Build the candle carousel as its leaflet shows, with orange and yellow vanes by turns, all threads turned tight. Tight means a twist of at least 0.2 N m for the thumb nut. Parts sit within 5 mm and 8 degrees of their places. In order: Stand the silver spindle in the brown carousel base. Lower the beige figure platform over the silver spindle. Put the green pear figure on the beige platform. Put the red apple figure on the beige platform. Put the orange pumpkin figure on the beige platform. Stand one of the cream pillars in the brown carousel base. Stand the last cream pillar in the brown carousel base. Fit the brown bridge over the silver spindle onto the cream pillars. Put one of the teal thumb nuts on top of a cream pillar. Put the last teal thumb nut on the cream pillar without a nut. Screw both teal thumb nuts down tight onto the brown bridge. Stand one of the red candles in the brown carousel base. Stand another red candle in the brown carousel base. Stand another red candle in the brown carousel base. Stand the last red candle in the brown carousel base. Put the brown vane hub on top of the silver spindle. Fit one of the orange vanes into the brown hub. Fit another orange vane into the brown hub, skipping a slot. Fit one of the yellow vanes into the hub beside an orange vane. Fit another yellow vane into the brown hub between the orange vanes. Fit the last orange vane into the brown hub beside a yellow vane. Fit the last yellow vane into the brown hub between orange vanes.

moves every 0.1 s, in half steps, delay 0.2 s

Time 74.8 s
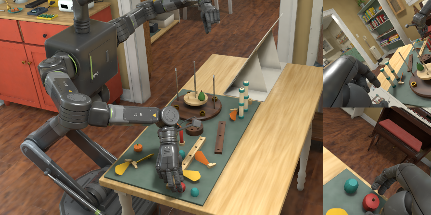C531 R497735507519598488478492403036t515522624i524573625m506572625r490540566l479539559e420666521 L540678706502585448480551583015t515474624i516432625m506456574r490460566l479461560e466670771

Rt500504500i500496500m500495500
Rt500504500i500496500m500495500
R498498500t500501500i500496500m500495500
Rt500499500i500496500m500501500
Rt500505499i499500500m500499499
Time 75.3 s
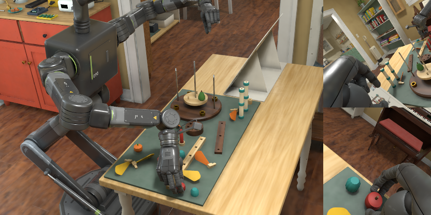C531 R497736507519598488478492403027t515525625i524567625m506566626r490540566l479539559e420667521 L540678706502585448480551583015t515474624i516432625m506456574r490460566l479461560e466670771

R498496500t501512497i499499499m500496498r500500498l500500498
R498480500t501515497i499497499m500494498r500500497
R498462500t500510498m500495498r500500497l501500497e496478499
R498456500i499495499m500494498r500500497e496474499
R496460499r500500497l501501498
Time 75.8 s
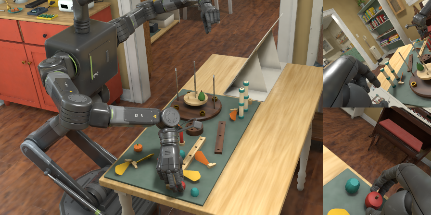C531 R497732507519598488478493403025t516527624i524568625m506566625r490540563l479539557e420665521 L540678706502585448480551583015t515474624i516432625m506456574r490460566l479461560e466670771

R496476497r500500497l500500498
Rt501510498r500500497l500500498
Rl500500498
Rt501511497i500495499r500501497l500501498
R497498504m500493498l500501498
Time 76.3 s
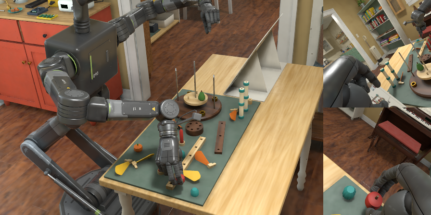C531 R497727507519598488478493403025t515527624i524567625m506566625r490540559l479539554e419662521 L540678706502585448480551584015t515474624i516432625m506456574r490460566l479461560e466670771

R499492518500498500500i499494499
R503482539500496500500r499501499l500501499
R506472566500492500500t501512497
R508464589500486500500e520478512
R509458603500482500500t501513497r500502499l500501499e527470517
R510456608500478502500i499494498
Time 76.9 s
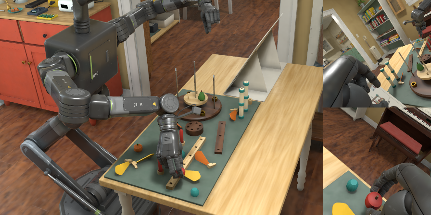C531 R498724515519598489481492402025t515527624i524567625m506566625r490541557l478541551e421661522 L540678706502585448480551584015t515474624i516432625m506456574r490460566l479461560e466670771

R510458608500476502500
R510460610502474500500m499493497
R510464610500472500500e536476527
R510468608500470500500e539476532
R509472612500470500500e542476536
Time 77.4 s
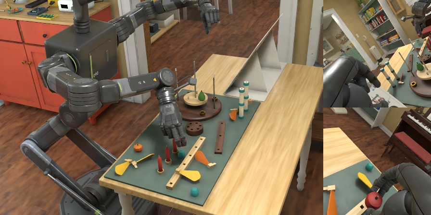C531 R502712547521598493504492400025t515527624i524567625m506565625r490543556l478542550e430653529 L540678706502585448480551584015t515474624i516432625m506456574r490460566l479461560e466670771

R510476610500470500500
R509480612500468498500
R510484610500468498500
R509490612500470498500e549492554
R509496614500470498500e550492560
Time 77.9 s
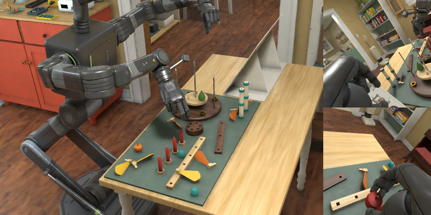C531 R505706577523597498532491406024t515527624i523567625m505565625r490543556l478542550e442650539 L540678706502585448480551584015t515474624i516432625m506456574r490460566l479461560e466670771

R511500614498472498500e550496567
R511504614498472498500e549500572
R511512614501474496500e547506576
R509518614501478496500e544512578
R508526607500482498500e543534575
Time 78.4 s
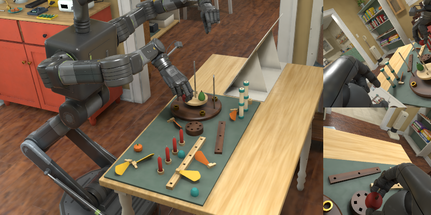C531 R508706608524597503556489418024t515527624i523567625m505565625r490543556l478542550e455649557 L540678706502585448480551583015t515474624i516432625m506456574r490460566l479461560e466669771

R507530591500484498500e537564564
R504532564500490498500t500513497e526572546
R502532535500494498500e515550529
R500518512e506520513
hold
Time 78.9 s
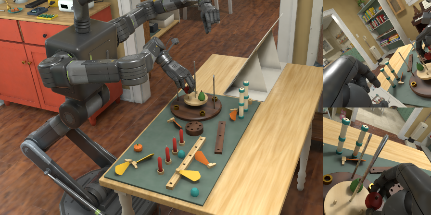C531 R511714632524597506566488426024t515527624i523567625m505565625r490543556l478542550e463662572 L540678706502585448480551584015t515474624i516432625m506456574r490460566l479461560e466670771

hold
hold
R498506500e502514502
R498514498e502526502
R498518498e502530502
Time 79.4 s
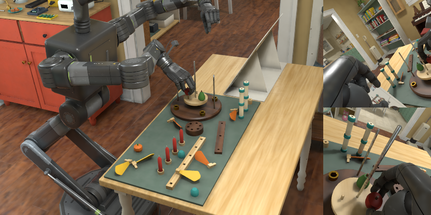C531 R511717633525597506567488427024t515527624i523567625m505565625r490543556l478542550e463663572 L540678706502585448480551583015t515474624i516432625m506456574r490460566l479461560e466670771

R498518498e500528502
R498516500e500528502
R496514499e500526502
R496510497e500518500
R498502498
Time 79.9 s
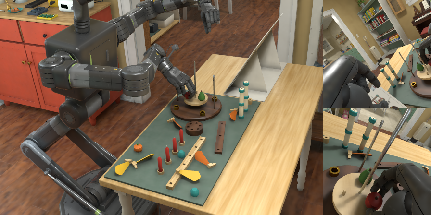C531 R511722633525597507567488427024t515527624i523567625m505565625r490543556l478542550e463671572 L540678706502585448480551583015t515474624i516432625m506456574r490460566l479461560e466670771

hold
hold
hold
R498498498500498500500
R501496494500490500500
